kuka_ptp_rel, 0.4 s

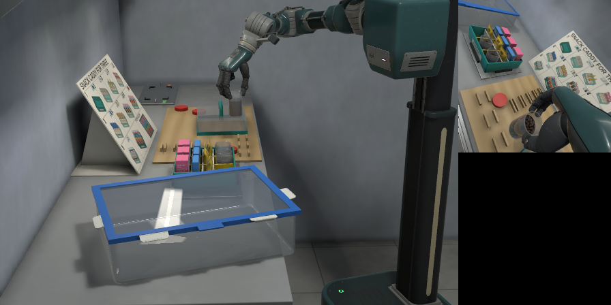R joints 62 69 -63 127 60 -68 41, 481 -185 166, -1 -1 -100, 95 30 -1, 37, tips 15 19 124, 24 71 125, 6 72 125, -10 43 56, -22 42 51. Torso joints 684. Base. Camera 1013 1654 644, -25 -91 -33, -96 27 -2

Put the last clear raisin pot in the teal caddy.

PTP_REL {A1 3.10, A2 -16.02, A3 -1.46, A4 -7.50, A5 -0.87, A6 -3.43, A7 -4.73}
GRIP(22.3)
